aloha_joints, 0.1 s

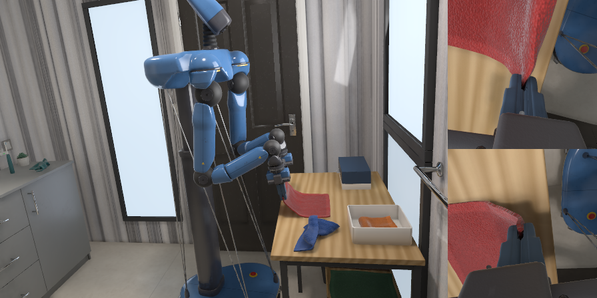R joints -15 -15 130 -2 -106 99, 349 -148 92, 15 2 -99, -98 -9 -15, 5. L joints -33 -14 129 -6 -108 -53, 327 81 92, 15 2 -99, -98 -10 -15, 4. Torso joints 708. Base. Camera 639 -1604 712, -34 91 -25, 94 32 -11
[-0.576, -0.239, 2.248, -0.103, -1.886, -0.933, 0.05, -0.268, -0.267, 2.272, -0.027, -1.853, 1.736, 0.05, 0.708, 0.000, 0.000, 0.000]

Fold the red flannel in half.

[-0.554, -0.212, 2.234, -0.097, -1.903, -0.954, 0.04, -0.257, -0.236, 2.256, -0.025, -1.870, 1.725, 0.05, 0.708, 0.000, 0.000, 0.000]
